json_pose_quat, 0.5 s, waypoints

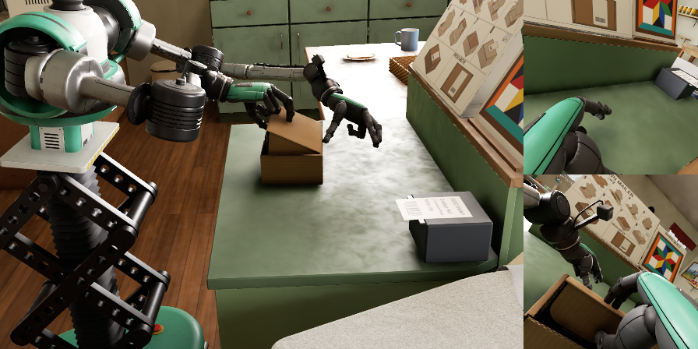R 483 32 104, 50 -1 -86, 86 -3 50, 39, tips 15 21 124, 24 74 125, 7 75 125, -10 41 63, -21 39 57. L 653 36 52, -14 -77 -62, -98 18 -1, 96, tips 16 10 122, 24 -105 124, 7 -106 125, -10 -41 65, -22 -39 60. Base. Camera 536 -1267 567, -7 91 -42, 100 5 -5
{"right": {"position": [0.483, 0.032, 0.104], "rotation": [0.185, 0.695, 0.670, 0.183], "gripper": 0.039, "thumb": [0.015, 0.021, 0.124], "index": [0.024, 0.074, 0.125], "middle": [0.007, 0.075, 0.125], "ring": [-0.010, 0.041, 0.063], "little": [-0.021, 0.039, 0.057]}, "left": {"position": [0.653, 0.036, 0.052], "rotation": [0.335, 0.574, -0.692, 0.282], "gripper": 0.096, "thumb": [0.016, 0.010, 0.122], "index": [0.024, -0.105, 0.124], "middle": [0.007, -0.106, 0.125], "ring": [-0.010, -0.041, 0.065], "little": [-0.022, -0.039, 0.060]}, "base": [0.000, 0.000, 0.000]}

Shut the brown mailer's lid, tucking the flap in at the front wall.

{"right": {"position": [0.472, 0.034, 0.091], "rotation": [0.183, 0.697, 0.669, 0.180], "gripper": 0.042, "thumb": [0.015, 0.019, 0.124], "index": [0.024, 0.077, 0.125], "middle": [0.007, 0.076, 0.125]}, "left": {"rotation": [0.336, 0.574, -0.692, 0.281], "thumb": [0.019, 0.015, 0.121], "index": [0.024, -0.106, 0.124], "middle": [0.006, -0.107, 0.125], "little": [-0.021, -0.039, 0.059]}}
